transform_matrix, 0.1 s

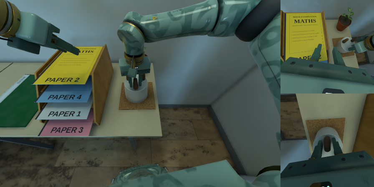R 505 -41 137, -1 2 -100, -3 100 2, 31. L 533 163 302, 57 -28 -77, -47 -88 -2, 37. Base. Head -10 53. Camera 209 -13 454, 60 -10 -80, -17 -99 0
right matrix: -1.000 -0.025 -0.009 0.505 -0.025 1.000 0.017 -0.041 0.008 0.017 -1.000 0.137; gripper: 0.031
left matrix: 0.676 -0.466 0.571 0.533 -0.370 -0.884 -0.285 0.163 0.638 -0.019 -0.770 0.302; gripper: 0.037
base: 0.000 0.000 0.000
head: -0.169 0.921

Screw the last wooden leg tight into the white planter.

right matrix: -0.999 -0.041 -0.005 0.505 -0.041 0.999 0.014 -0.041 0.004 0.014 -1.000 0.137
